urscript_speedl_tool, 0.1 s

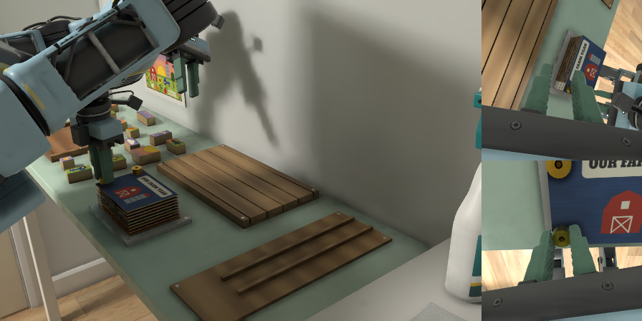R -291 419 935, 0 100 1, 73 1 -69, 19. L -124 286 1055, 7 77 -63, -62 -47 -63, 24. Base. Camera 1278, -2 39 92, 100 5 0

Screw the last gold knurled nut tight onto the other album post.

speedl(in_tool([-0.004, -0.007, 0.001, 0.00, 0.00, 2.27]), a=5) # right
rq_move(220) # right
speedl(in_tool([0.000, 0.000, 0.000, 0.00, 0.00, 0.00]), a=5) # left
rq_move(200) # left
set_base([0.000, 0.000, 0.00])
